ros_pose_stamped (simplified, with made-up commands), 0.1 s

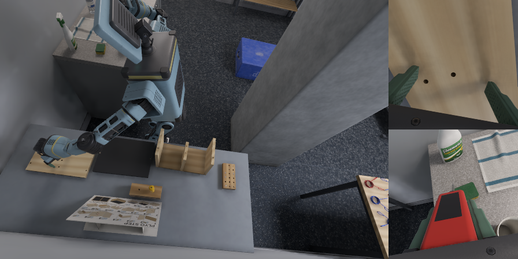R 421 -402 1184, 66 0 -75, 0 -100 0, 42. L 532 484 798, -1 2 -100, -51 -86 -1, 100. Base. Camera -172 835 2058, -10 -49 -87, -99 -8 15
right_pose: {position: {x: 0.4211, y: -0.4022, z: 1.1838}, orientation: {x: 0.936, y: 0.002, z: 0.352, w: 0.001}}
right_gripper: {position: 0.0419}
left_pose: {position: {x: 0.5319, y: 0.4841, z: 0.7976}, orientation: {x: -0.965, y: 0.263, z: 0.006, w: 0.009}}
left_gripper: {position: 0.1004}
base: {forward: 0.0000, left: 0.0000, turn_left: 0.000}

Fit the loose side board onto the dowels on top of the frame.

right_pose: {position: {x: 0.4204, y: -0.4021, z: 1.1848}, orientation: {x: 0.936, y: 0.002, z: 0.353, w: 0.001}}
right_gripper: {position: 0.0319}
left_pose: {position: {x: 0.5319, y: 0.4840, z: 0.7846}, orientation: {x: -0.965, y: 0.263, z: 0.005, w: 0.009}}
